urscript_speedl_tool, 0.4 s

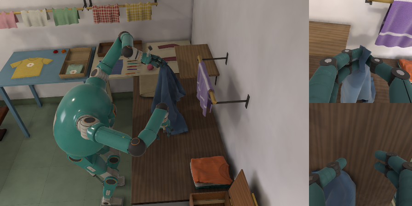R -4 1242 1069, 0 100 0, -97 0 -22, 50, tips 0 -34 146, 12 33 147, -12 33 147. L 11 895 1356, 90 44 3, 5 -4 -100, 1, tips 0 14 145, 12 -4 146, -12 -4 146. Base. Camera 2170, -3 67 74, 100 5 0

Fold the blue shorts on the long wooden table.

speedl(in_tool([0.000, 0.000, 0.000, 0.00, 0.00, 0.00]), a=5) # right
rq_move(153) # right
set_thumb([0.000, 0.000, 0.000]) # right
set_index([0.000, 0.000, 0.000]) # right
set_middle([0.000, 0.000, 0.000]) # right
speedl(in_tool([0.092, 0.051, -0.060, -0.01, 0.21, 0.00]), a=5) # left
rq_move(255) # left
set_thumb([0.000, 0.000, 0.000]) # left
set_index([0.000, 0.000, 0.000]) # left
set_middle([0.000, 0.000, 0.000]) # left
set_base([0.000, 0.000, 0.000])
